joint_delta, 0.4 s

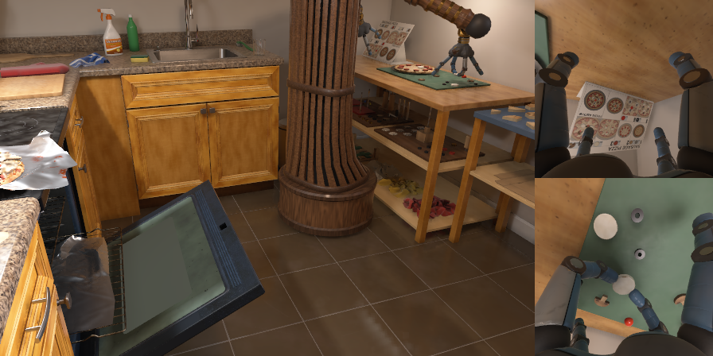R joints 72 66 -98 105 65 -89 -14, 609 -408 851, 0 0 -100, 66 75 0, 34, tips 0 -27 163, 137 0 164, 0 26 163, -140 0 163. L joints 26 11 -24 125 -1 -99 -37, 686 301 947, 58 10 -81, -68 60 -41, 195, tips 0 110 179, 110 0 179, 0 -110 179, -110 0 179. Torso joints 368. Base. Camera -1848 -1466 1353, 61 66 -43, 74 -68 0

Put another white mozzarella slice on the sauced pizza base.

R400501537501512467585497t500501499i499500501m500498499r499500499 L500499500500500501500500 T501 B500500500
